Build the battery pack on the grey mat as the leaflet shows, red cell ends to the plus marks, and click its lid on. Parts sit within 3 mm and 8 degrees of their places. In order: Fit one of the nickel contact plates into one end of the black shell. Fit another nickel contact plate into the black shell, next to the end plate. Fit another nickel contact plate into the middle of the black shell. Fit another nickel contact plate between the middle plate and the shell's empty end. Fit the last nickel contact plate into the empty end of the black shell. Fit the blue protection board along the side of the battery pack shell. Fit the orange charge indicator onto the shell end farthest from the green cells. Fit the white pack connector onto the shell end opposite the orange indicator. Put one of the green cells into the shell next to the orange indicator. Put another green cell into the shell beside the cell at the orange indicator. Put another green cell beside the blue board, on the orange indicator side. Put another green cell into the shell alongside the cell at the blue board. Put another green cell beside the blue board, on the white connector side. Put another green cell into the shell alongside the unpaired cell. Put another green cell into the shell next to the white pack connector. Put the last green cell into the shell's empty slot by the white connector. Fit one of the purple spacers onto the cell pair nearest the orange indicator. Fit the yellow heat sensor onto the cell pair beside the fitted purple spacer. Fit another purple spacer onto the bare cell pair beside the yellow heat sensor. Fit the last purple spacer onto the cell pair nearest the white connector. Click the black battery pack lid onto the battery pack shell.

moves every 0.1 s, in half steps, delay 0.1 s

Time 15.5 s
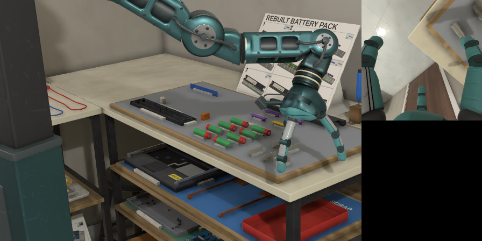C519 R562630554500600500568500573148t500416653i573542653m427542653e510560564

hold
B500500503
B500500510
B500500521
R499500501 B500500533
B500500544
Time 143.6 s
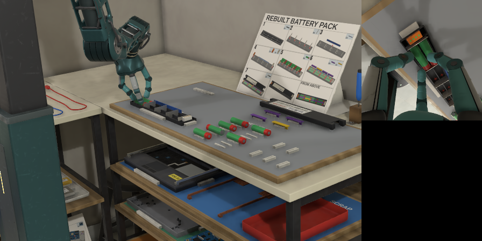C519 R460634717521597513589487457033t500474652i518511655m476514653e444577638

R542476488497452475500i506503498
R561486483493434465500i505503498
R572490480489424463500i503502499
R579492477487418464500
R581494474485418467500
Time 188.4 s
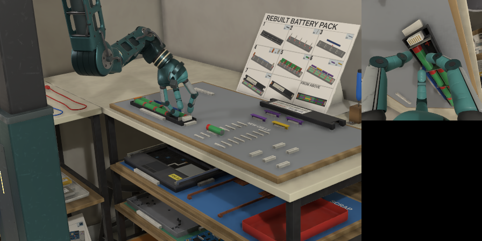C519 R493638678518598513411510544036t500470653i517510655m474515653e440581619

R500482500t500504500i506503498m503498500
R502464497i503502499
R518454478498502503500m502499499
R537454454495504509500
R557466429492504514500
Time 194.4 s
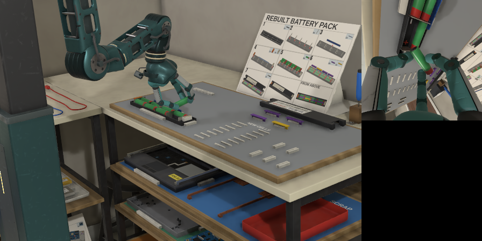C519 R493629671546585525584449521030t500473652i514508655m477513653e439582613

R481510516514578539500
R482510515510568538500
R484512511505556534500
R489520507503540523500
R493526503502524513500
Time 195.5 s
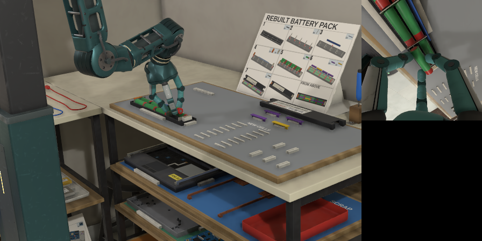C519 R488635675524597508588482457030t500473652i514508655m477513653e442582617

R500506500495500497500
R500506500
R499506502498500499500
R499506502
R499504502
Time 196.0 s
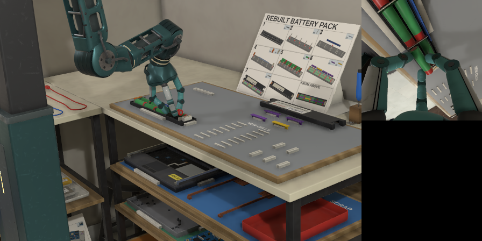C519 R487637675526596506588479457030t500473652i514508655m477513653e443581617

R499502502502500501500
R500504500503500502500
R501506498507500504500
R502508497510500506500
hold
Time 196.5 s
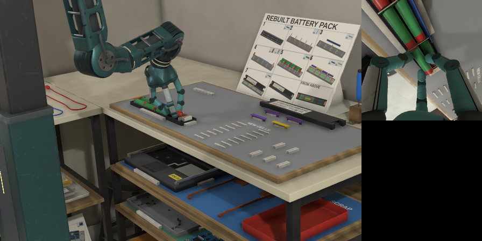C519 R488638675523597510588483456030t500473652i514508655m477513653e442582616

R501502498503500502500
hold
hold
Ri491495496
Rt500501500i497498499m501500500
Rt500499500i501500500m499500500
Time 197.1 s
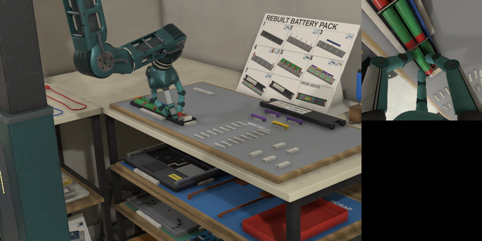C519 R488638675522597511588485456030t500473652i514508655m477513653e442582616

Rt500498500m499501500
Rt500497500i501501499m498501500
Rt500497500i502501499m497502500
Rt500499500i503502499m499501500
Rt500501500i505503499m501500500
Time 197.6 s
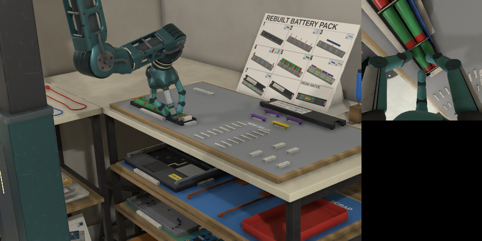C519 R488638675522597511588485456036t500470653i517510655m474515653e442582616

Rt500502500i506503499m503498500
Rt500503500i505503499
R500498500t500502500i500500499
R500484500t500505500i498499499m504498500
R500466500499500502500t500503499i494496498m505497498
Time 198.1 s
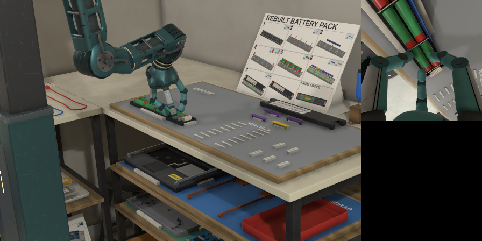C519 R488638675522597511588485456036t500473653i522512653m477513653e442582616

R519448500501510503500t500501500i499499500m502499500
R543438498501524505500t500502499i498499499m502499499
R572430497503538511500t500504499i496498498m504498498
R595426494503548514500t500499500i501500500m500500501
R608428490503554514500t500501500i498499499m503498499
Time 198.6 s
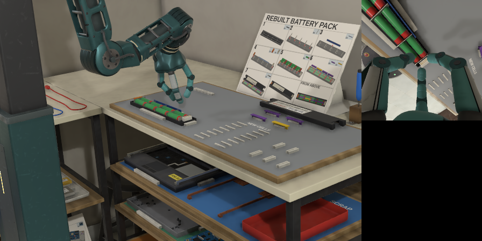C519 R498623675519598509579490439025t500478651i517510651m482510651e452580621

R614432489503554514500t500500501i503502501m498501501
R617434488502552515500
R617436488501550514500
R618440487499550513500
R616446486497548512500
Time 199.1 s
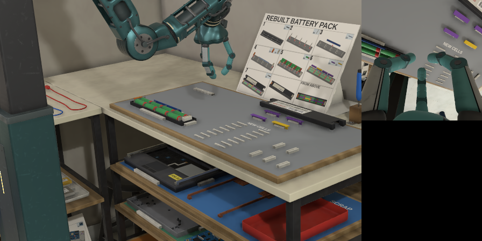C519 R527606672508600504543500410028t500478652i519511652m481511652e476570628

R607454485497544510500
R593466486498538508500
R566486488497530505500
R544500493498520503500
R520506498500510500500
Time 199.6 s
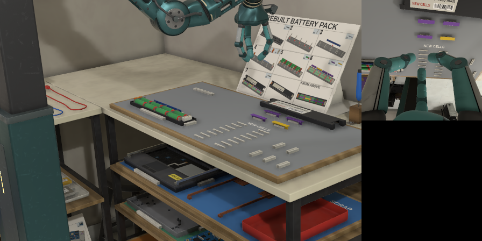C519 R550597668500600500511500401028t500478652i519511652m481511652e493558630

R507504500
hold
hold
hold
R500504500
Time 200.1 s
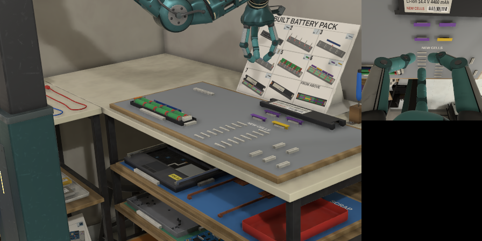C519 R552598668500600501508501400028t500478652i519511652m481511652e493558630

R500516500e500516500
R497530501e500532500
R497542501e499542502
R500550500e499542502
R500550500e500542500
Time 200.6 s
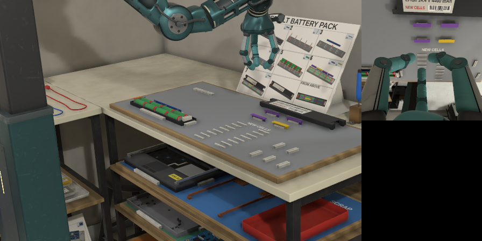C519 R552607668500600500508500400028t500478652i519511652m481511652e493565629

R500544500e500542500
R500542500e502542501
R500542500e502542501
R500540500e502542501
R500540500e502542501
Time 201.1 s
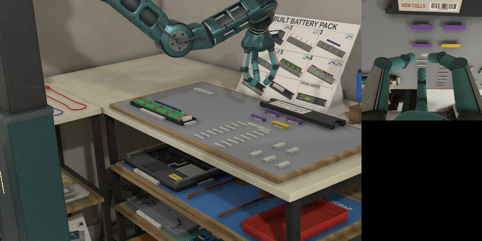C519 R552618668500600500508500400028t500478652i519511652m481511652e493576629

R500540500e502542501
R500544500e500542500
R500542500e500540500
R500538500e502540501
R500538500e502542501
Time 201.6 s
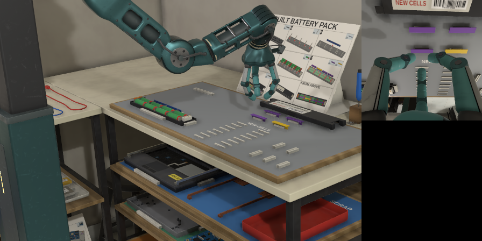C519 R552629668500600501508500400028t500478652i519511652m481511652e493587629

R500540500e502542501
R500536500e502540501
R500522500e503532502
hold
hold
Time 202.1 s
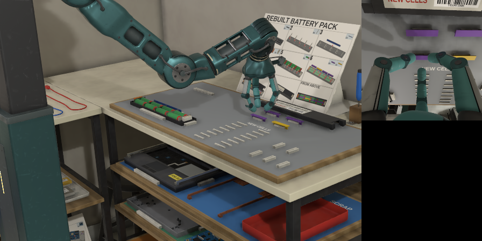C519 R552636668500600500508500400028t500478652i519511652m481511652e493596630

hold
hold
hold
R500510500
R500516500
R500522500
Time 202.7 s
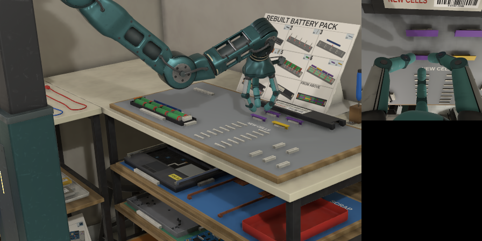C519 R552637668500600501508501400028t500478652i519511652m481511652e493596629

R500522500
R500522500
R500518500
R500514500500502500500
R500510500
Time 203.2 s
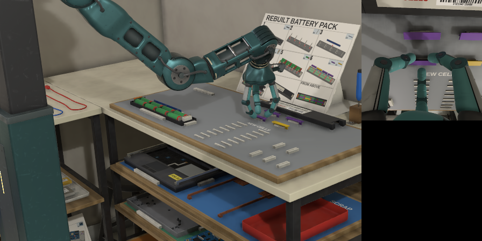C519 R552642668500600501508501400028t500478652i519511652m481511652e492596629

hold
hold
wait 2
R500502500
hold
hold
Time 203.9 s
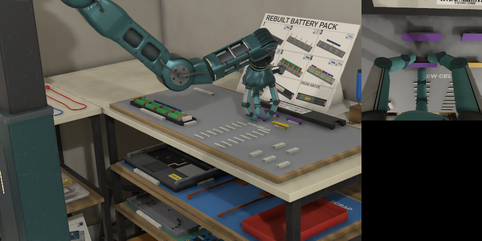C519 R552643668500600501507501400028t500478652i519511652m481511652e492597629

hold
Rt500505500i496498500m504498500
hold
Rt500505500m504498500
Rt500504500i496498500m504498500
Rt500503498i496498498m504498498
Rt500503498i496498498m505497498
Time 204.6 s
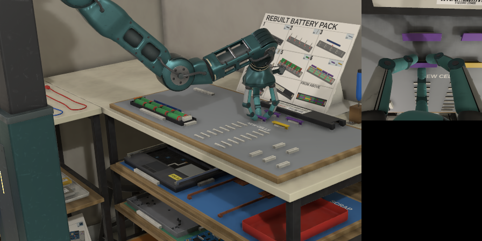C519 R552643668500600501507501400018t500483653i515509652m484509653e492597629

Rt500504498i496497498m506497497
hold
hold
Rt500502500m505497498
hold
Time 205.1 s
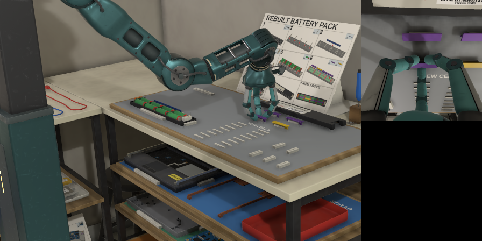C519 R552643668500600501507501400015t500485651i513507651m485509652e492597629

hold
hold
R500480500
R496458502
R482442510
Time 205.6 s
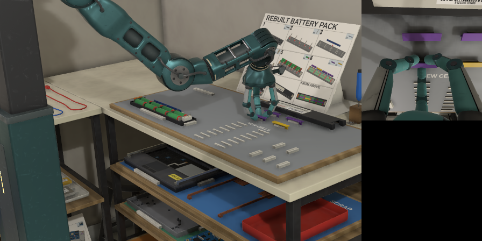C519 R552640668500600501507501400015t500485652i513507651m485509652e492596629

R461438523
R426452542
R397468559
R379484570
R377488573
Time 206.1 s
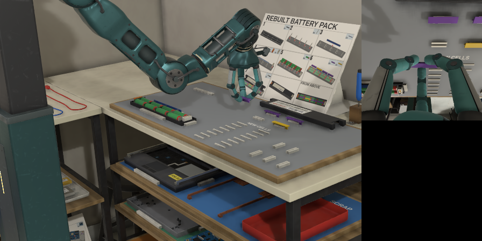C519 R535628678501600501507501400015t500485652i513507651m484509652e482602635

R377494573
R378496571
R378498571
R379500570
R378504571
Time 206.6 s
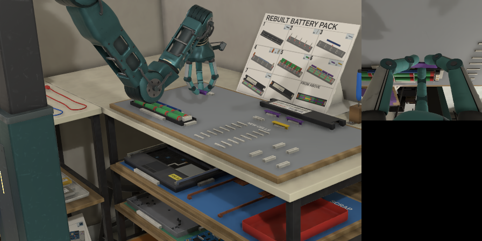C519 R504627696501600500507500400015t500485652i513507651m484509652e465608641

R378506571
R379510570
R383512567
R398518560
R416524550
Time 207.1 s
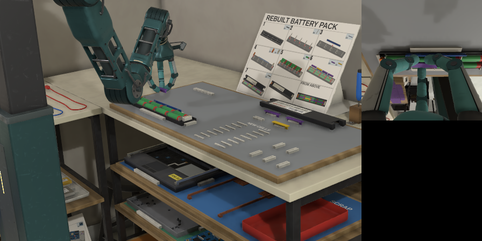C519 R473629714501600500507500400015t500485652i513507651m484509652e451610648

R448532532
R476536513
R495526501
hold
hold
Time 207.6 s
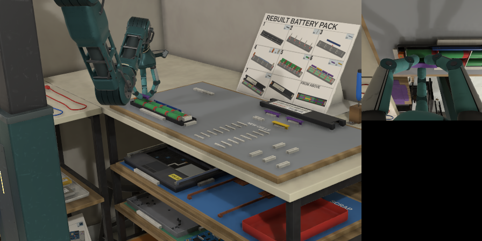C519 R463636720500600500507500400015t500485652i513507651m484509652e447611647

hold
R502500501499498506500
R503502502497498510500
R503504502498500508500
R502506501
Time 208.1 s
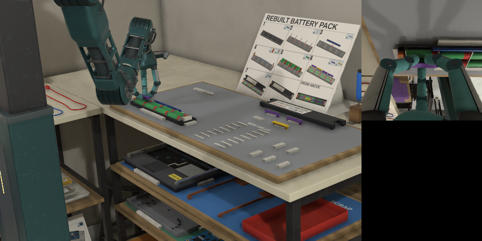C519 R464636720496600499508499400015t500485652i513507651m484509652e449610648

R498506499
R498504499
hold
hold
Rt500502499i498499499m505497498
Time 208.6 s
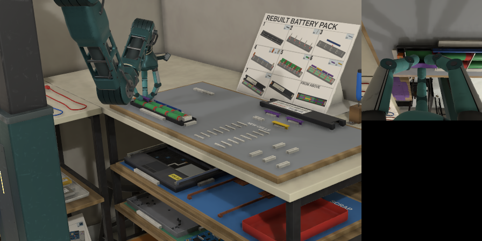C519 R463637720495600499508499400015t500485652i513507651m484509652e449610647

Rt500499499i501501500m502499499
Rt500495500i504503501m498501500
Rt500494500i505503501m497502500
Rt500494501i505503501
Rt500498501i503502501
hold
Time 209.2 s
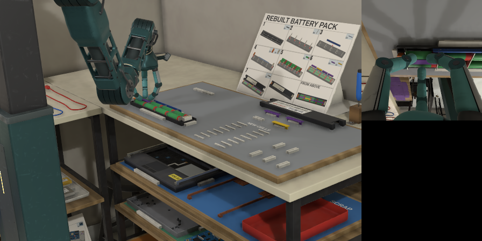C519 R463637720495600499508499400025t500479652i518510652m482511652e449610647

hold
hold
hold
hold
hold
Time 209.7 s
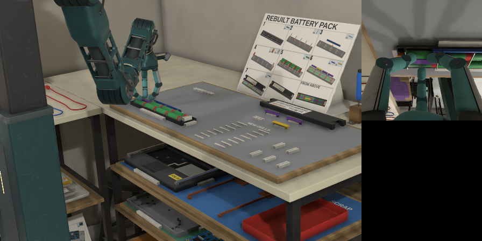C519 R463637720495600499508499400026t500479653i518510652m481511652e449610648

Ri502501501
hold
Rt500499500
R500488500t500498500i503502501m499501500
R503470499
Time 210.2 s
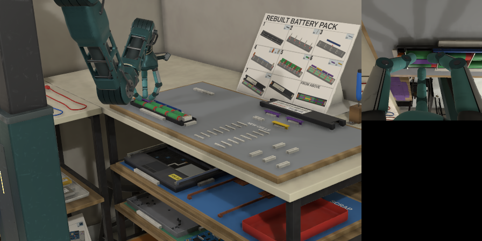C519 R463637720495600499508499400026t500478653i518511653m481511652e449610648

R522460487499498502500i502501500
R550464472i500500499
R579472454497496501500
R599480440498496499500
R607486434498496499500i499500500
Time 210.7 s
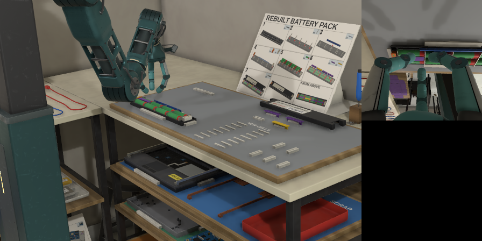C519 R475629713495600498510498401030t500477653i520512652m480511653e456609647

R608490432500496500500
R609492430501496498500
R610494429
R609496428499498497500
R609498428
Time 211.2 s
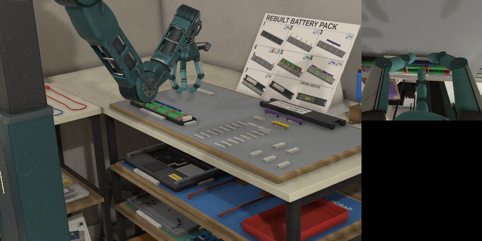C519 R503627695496600499513499401029t500477653i520511652m480511653e470607641

R607500427499500497500
R607500427
R606502424
R605502423
R606504421500502500500
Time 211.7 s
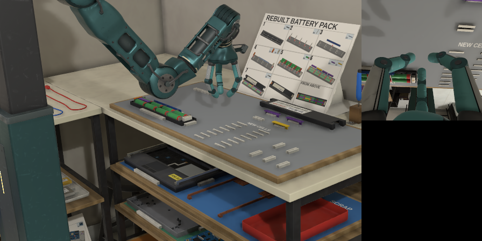C519 R531627676497600499513499401029t500477653i520511652m480511653e485601633

R603506422501504498500
R600510422499504497500
R596512422500504496500
R585516428500506496500
R572520438500506496500
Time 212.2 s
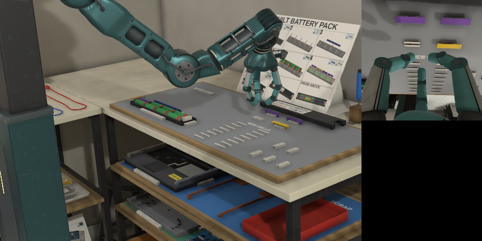C519 R557629656498600500510500400029t500477653i520511652m480511653e499590624

R548526459500504496500
R524532479
R508526495
hold
R500502500
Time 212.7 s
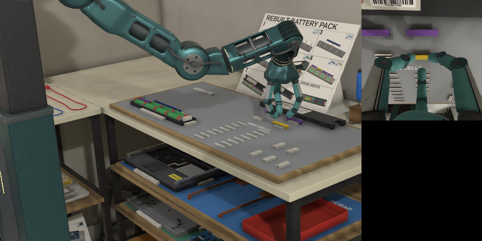C519 R566636648499600500507500400029t500477653i520511652m480511653e502587621

hold
hold
R500504500
R500512500
R500520500
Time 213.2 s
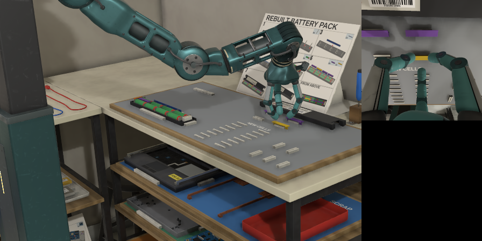C519 R566636648500600500507500400029t500477653i520511652m480511653e502588621

R500522500
R500522500
R500520500
R498516499
R500510500
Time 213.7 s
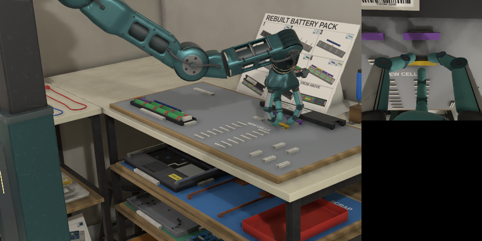C519 R566642648500600500507500400029t500477653i520511652m480511653e502588621

R500504500
hold
hold
Rt500505500i497498500m504498500
Rt500506500i496498500
Rt500506499i496498500m505497500
